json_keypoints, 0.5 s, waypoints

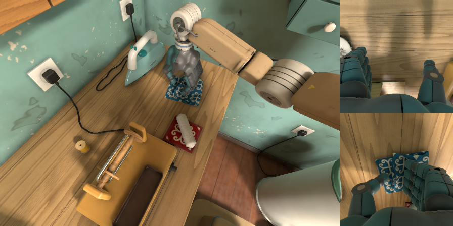R 579 -535 33, -8 0 -100, -100 -2 8, 43, tips 0 -36 180, 43 33 183, 14 33 183, -14 33 183, -43 33 183. L 661 242 77, 2 0 -100, -1 -100 0, 156, tips 0 97 180, 43 -93 183, 14 -93 183, -14 -93 183, -43 -93 183. Camera 443 -73 558, 17 -48 -86, -89 -44 7
{"right": {"points": [588.2, -535.8, 152.7, 610.3, -534.7, 30.6, 547.3, -536.0, 35.5], "thumb": [0.0, -36.0, 180.2], "index": [42.7, 33.1, 183.3], "middle": [14.2, 33.1, 183.3], "ring": [-14.2, 33.1, 183.3], "little": [-42.7, 33.1, 183.3]}, "left": {"points": [658.6, 242.0, 197.4, 660.9, 153.6, 77.6, 661.8, 330.0, 77.4], "thumb": [0.0, 96.6, 180.2], "index": [42.7, -93.4, 183.4], "middle": [14.2, -93.4, 183.4], "ring": [-14.2, -93.4, 183.4], "little": [-42.7, -93.4, 183.4]}}

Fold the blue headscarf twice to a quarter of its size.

{"right": {"points": [588.6, -536.3, 149.7, 611.2, -535.1, 27.5, 547.3, -536.5, 32.5], "thumb": [0.0, -36.3, 180.1], "index": [42.7, 33.3, 183.3], "middle": [14.2, 33.3, 183.3], "ring": [-14.2, 33.3, 183.3], "little": [-42.7, 33.3, 183.3]}, "left": {"points": [658.9, 242.0, 197.3, 661.1, 153.6, 77.5, 662.0, 330.0, 77.3]}}
